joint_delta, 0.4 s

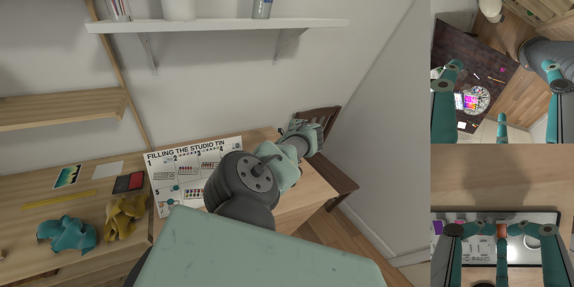R joints 110 128 -138 33 -79 62 -112, -169 -811 23, 9 -18 -98, -99 5 -10, 19, tips 0 -20 132, 15 9 133, -14 7 131. L joints -11 141 10 101 -68 92 -103, 398 389 466, 0 0 -100, 0 -100 0, 142, tips 0 82 147, 71 -41 147, -71 -41 147. Torso joints 441. Base. Head -74 42. Camera 44 -82 684, 20 -71 -67, -96 -27 0

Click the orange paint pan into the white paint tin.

R529510528490440513505485t500506496i495493495m503498498 L500501500499500502499500 T499 B500500500
